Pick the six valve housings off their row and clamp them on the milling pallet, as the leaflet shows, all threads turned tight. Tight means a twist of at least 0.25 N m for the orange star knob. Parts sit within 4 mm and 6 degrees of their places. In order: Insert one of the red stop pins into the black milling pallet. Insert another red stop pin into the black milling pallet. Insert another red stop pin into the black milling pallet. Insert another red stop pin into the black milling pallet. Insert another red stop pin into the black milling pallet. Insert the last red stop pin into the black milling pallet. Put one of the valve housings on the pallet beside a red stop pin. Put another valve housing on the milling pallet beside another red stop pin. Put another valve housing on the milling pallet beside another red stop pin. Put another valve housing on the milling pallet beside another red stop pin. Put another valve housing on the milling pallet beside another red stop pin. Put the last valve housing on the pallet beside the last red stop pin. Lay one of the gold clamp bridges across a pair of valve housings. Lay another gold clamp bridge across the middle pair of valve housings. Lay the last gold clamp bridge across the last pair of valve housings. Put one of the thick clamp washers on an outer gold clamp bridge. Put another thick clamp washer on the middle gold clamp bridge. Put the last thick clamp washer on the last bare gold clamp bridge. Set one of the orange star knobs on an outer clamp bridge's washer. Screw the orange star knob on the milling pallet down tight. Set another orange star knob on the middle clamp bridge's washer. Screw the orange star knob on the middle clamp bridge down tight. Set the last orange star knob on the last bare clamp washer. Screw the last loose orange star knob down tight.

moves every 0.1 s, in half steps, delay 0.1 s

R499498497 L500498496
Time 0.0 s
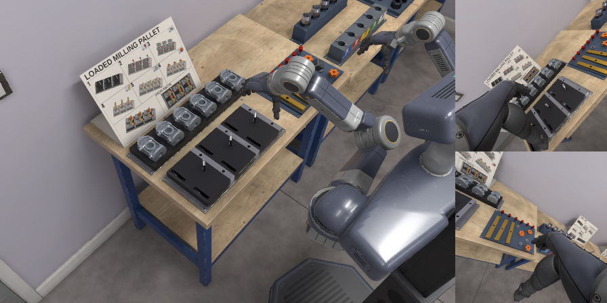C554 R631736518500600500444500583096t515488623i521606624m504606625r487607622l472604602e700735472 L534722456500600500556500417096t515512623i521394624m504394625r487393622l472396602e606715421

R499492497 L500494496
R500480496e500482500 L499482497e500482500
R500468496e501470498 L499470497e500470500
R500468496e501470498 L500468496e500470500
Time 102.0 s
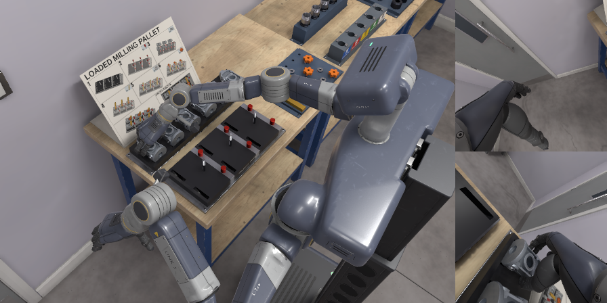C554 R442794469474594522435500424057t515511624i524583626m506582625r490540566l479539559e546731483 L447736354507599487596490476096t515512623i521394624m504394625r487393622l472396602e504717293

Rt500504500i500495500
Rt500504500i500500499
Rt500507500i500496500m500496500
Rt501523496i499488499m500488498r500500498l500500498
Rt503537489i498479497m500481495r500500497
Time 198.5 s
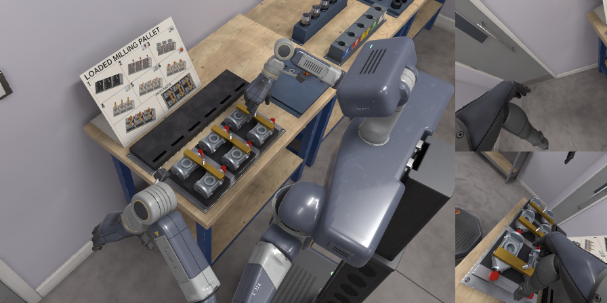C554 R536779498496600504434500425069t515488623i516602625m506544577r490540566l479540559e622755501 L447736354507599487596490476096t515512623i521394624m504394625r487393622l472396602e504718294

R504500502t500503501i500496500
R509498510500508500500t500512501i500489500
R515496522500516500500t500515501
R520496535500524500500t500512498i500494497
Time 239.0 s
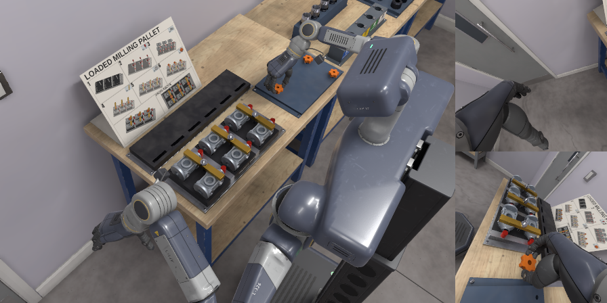C554 R554776523500600500413500450029t515524624i524567625m506568625r490542556l478542551e645717505 L447736354507599487596490476096t515512623i521394624m504394625r487393622l472396602e503718294

R435474418500476500500e447486527
R434476417499474502500e442486527
R434480417499474502500e432492527
R434486415500476500500e426498525
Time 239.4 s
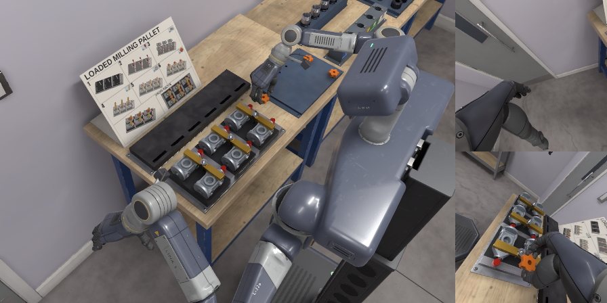C554 R539771505500600500424500435029t515524624i524567625m506568625r490542556l478542551e634714511 L447736354507599487596490476096t515512623i521394624m504394625r487393622l472396602e504718293

R434488415500476500500e416492523
R434494417499474502500e411494518
R434496417499474502500e408502512
R432496416500474500500e397504506
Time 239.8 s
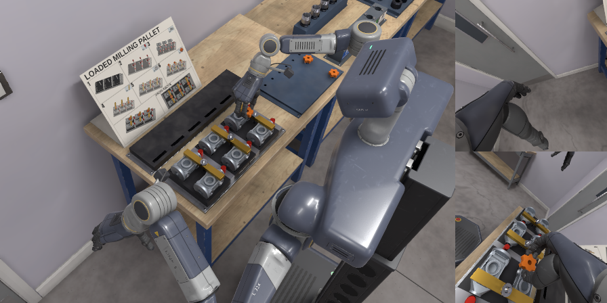C554 R524769487500600500439500421029t515524624i524567625m506568625r490542556l478542551e616712516 L447736354507599487596490476096t515512623i521394624m504394625r487393622l472396602e503718294

R433498414500474500500e396506499
R434498415499474502500e397506490
R434498415499474502500e397506482
R434498417499474502500e392502473
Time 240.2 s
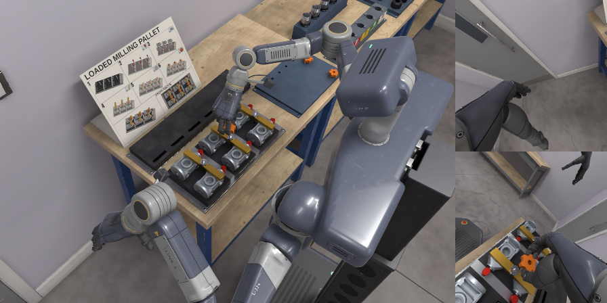C554 R509769469500600500456500410029t515524624i524567625m506568625r490542556l478542551e594713516 L447736354507599487596490476096t515512623i521394624m504394625r487393622l472396602e504718293

R435498418499476502500e396504464
R438496421500476500500e400506454
R445498430499478502500e413504454
R466516453499486502500
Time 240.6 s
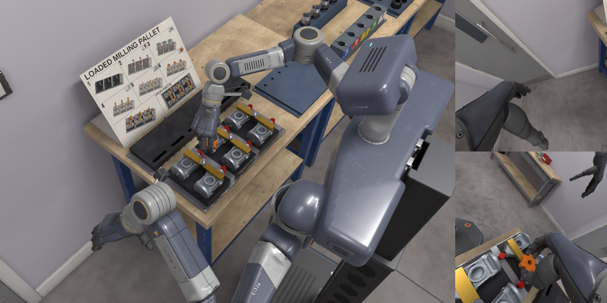C554 R494768451501600500473500404029t515524624i524567625m506568625r490542556l478542551e570713508 L447736354507599487596490475096t515512623i521394624m504394625r487393622l472396602e504717293

R482522475499494502500
R495514491
hold
R504498502
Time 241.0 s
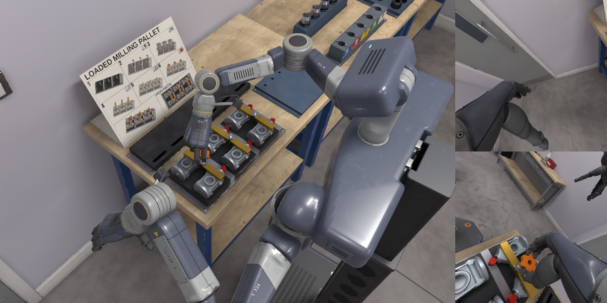C554 R490772446500600500478500402029t515524624i524567625m506568625r490542556l478542551e562716503 L447736354507599487596490476096t515512623i521394624m504394625r487393622l472396602e504718293

hold
hold
hold
R504498502
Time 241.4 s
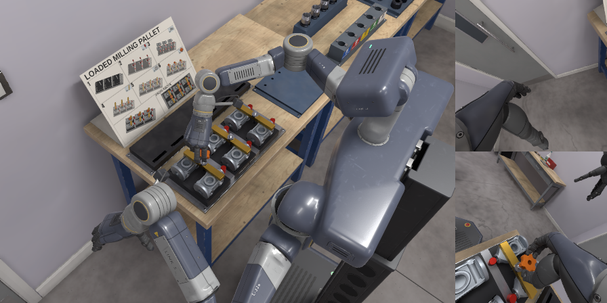C554 R490772446500600500478500403029t515524624i524567625m506568625r490542556l478542551e562716503 L447736354507599487596490476096t515512623i521394624m504394625r487393622l472396602e504718293

R506498502
hold
hold
hold
R502510501
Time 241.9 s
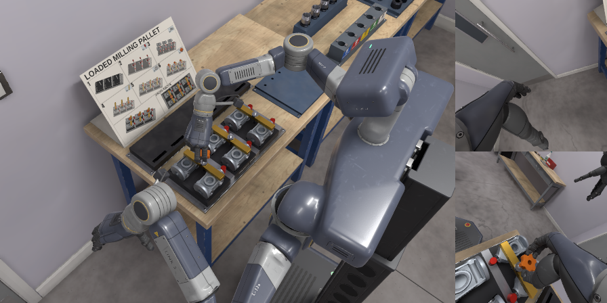C554 R490772446500600500478500403029t515524624i524567625m506568625r490542556l478542551e563716504 L447736354507599487596490476096t515512623i521394624m504394625r487393622l472396602e504718293

R502520501
R502524501
R502520501
R504512500
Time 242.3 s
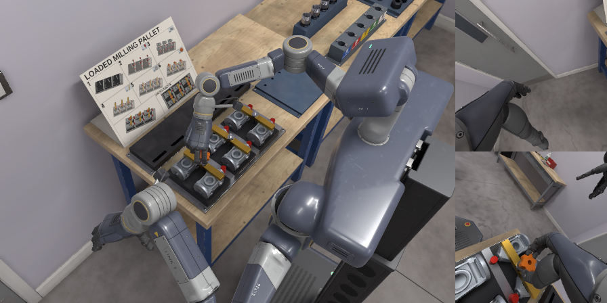C554 R490776446500600500478500403029t515524624i524567625m506568625r490542556l478542551e562718503 L447736354507599487596490476096t515512623i521394624m504394625r487393622l472396602e504718293

R504502502
hold
hold
R504502502503540499500e520482515
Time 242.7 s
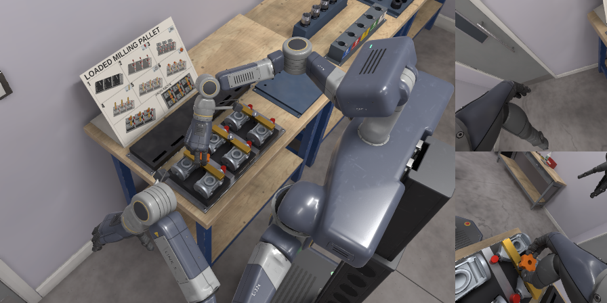C554 R490777446500600500478499403029t515524624i524567625m506568625r490542556l478542551e563719503 L447736354507599487596490476096t515512623i521394624m504394625r487393622l472396602e504718293

R502502501503580499500t503522494i498488496r500501500e541446531
R504502502499582502500e534430523
R503502503499568502500
R503502503500560500500
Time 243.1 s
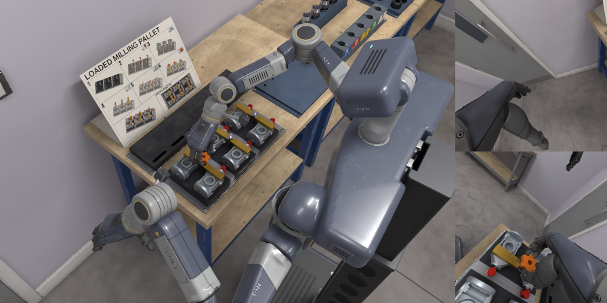C554 R490777446500600500434500425029t515524624i524567625m506567625r490543556l478542551e568710507 L447736354507599487596490476096t515512623i521394624m504394625r487393622l472396602e504718293

R504502502500558500500e491412481
R504502502500556500500
R504502502500552500500e480438470
R504502502500550500500
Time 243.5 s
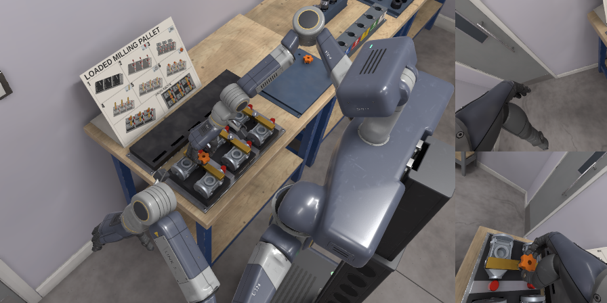C554 R490777446500600500409500458029t516524624i524567625m506567625r490543556l478542551e567692503 L447736354507599487596490476096t515512623i521394624m504394625r487393622l472396602e504718293

R504502502500550500500
R504504502500556500500
R504504502500572500500
R504502502500584500500e453522469
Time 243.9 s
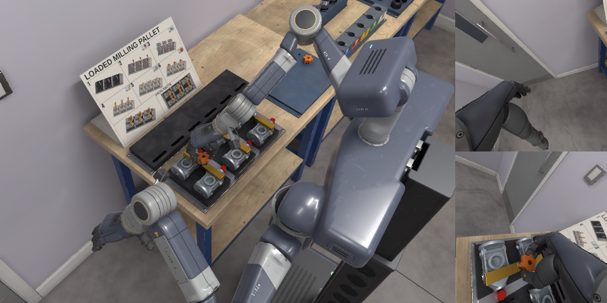C554 R490777446500600500400500498029t516524624i524567625m506567625r490543556l478542551e563688500 L447736354507599487596490476096t515512623i521394624m504394625r487393622l472396602e504718294

R504502502502596501500
R504502502502606501500e429520437
R504502502500612500500
R504502502500612500500e434534426
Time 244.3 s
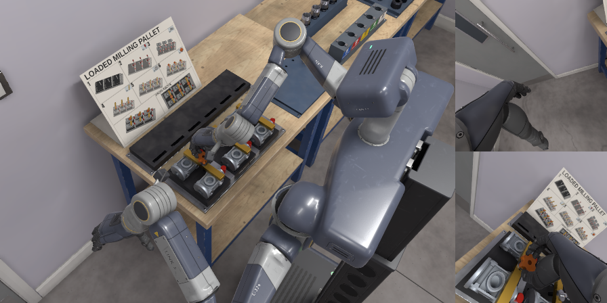C554 R490777446500600500424500565029t516523624i524567625m506567625r490543556l478542551e551693491 L447736354507599487596490476096t515512623i521394624m504394625r487393622l472396602e504718294

R504502502503612499500
R504502502503610499500e453538432
R504502502500576500500
R504502502500530500500
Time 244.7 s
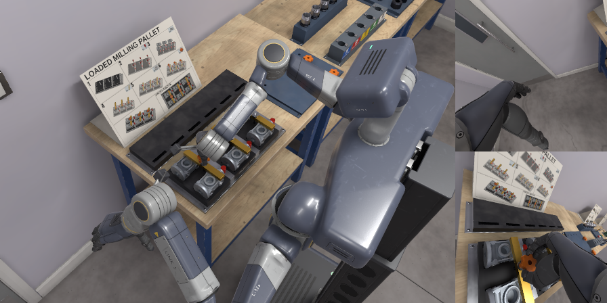C554 R490777446500600500494500600029t515523624i524567625m506567625r490543556l478542551e539700476 L447736354507599487596490476096t515512623i521394624m504394625r487393622l472396602e503718294

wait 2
Rt503519495i498490497m500492497
Rt501508498i499496499m500496499
Rt500499500i500501500m500501500
R502502501500494500500t500498500i500502500m500502500
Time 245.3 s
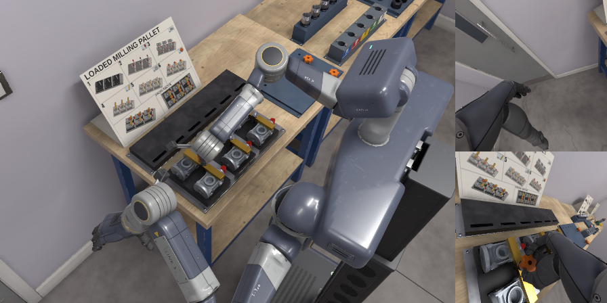C554 R490777446500600500500500600029t515523624i524567625m506567625r490543556l478542551e538701474 L447736354507599487596490476096t515512623i521394624m504394625r487393622l472396602e503718294

R502502501500456500500t500498500i500503500m500503500
R504500502500412500500t500497500i500504500m500504500e530468546
R504498500500394500500t500495500i500506500m500506500r500499502l500499503
R506498501500390500500r500498506e556466568
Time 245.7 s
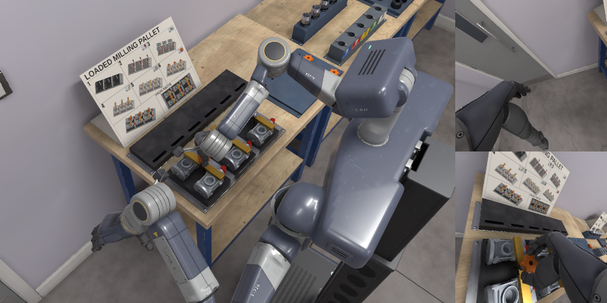C554 R489778446500600500467500594036t515519624i524570625m506571625r490543556l478542551e542698480 L447736354507599487596490476096t515512623i521394624m504394625r487393622l472396602e503718294

R504498500500390500500t500499500r500499505l501498506
R503498499500390500500t500501500i500501500l500499504e570478570
R502496501499396502500r500500502l500500503e569478558
R504498502498404499500i500501500r500500502l500500502
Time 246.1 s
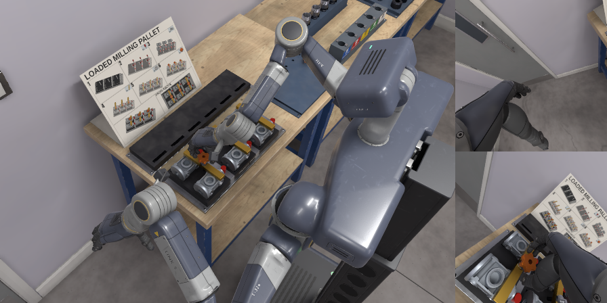C554 R490778446501600501408501539044t515517624i524575625m506576625r490541562l478540556e555692494 L447736354507599487596490476096t515512623i521394624m504394625r487393622l472396602e504718294

R504498500498420499500r500500502e541474522
R502496501497438501500r500500502e522470505
R499496502499448502500l501500501
R499498502499452502500
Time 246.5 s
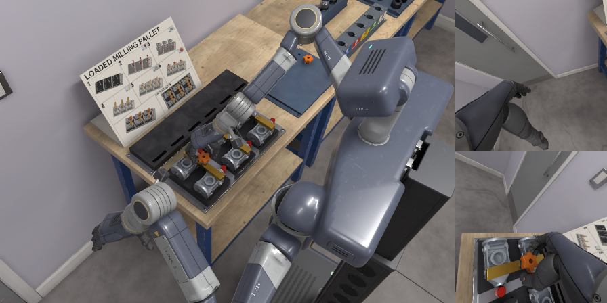C554 R490778446501600501402501479043t515517624i524576625m506576625r490541564l478540558e564687500 L447736354507599487596490476096t515512623i521394624m504394625r487393622l472396602e504718293

R501500503499454502500r500499501e522562536
R501498503499450502500l500499501
R504498502500444500500r500499501
R502498501500442500500
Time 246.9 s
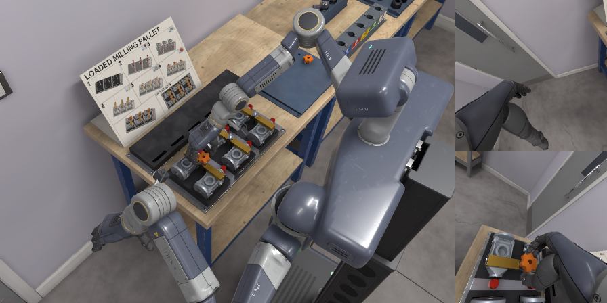C554 R490778446500600500416500446043t515517624i524576625m506576625r490540565l479539559e568697506 L447736354507599487596490476096t515512623i521394624m504394625r487393622l472396602e504718293

R503498499500438500500
R503498499500426500500e477562488
R503500499500414500500
R503498499500402500500e437536453
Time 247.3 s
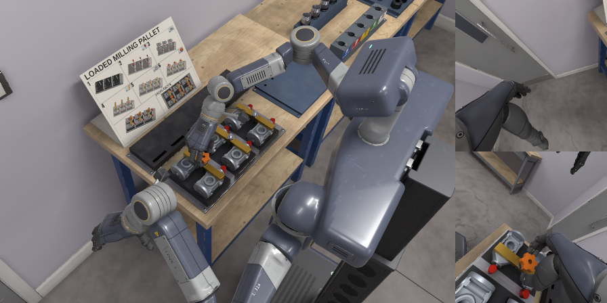C554 R490777446500600500451501413043t515517624i524576625m506576625r490540566l478539560e567713506 L447736354507599487596490476096t515512623i521394624m504394625r487393622l472396602e503719293

R502498501500394500500
R503500499500390500500e412504416
R503502499502390501500
R502498501504390502500e415486394
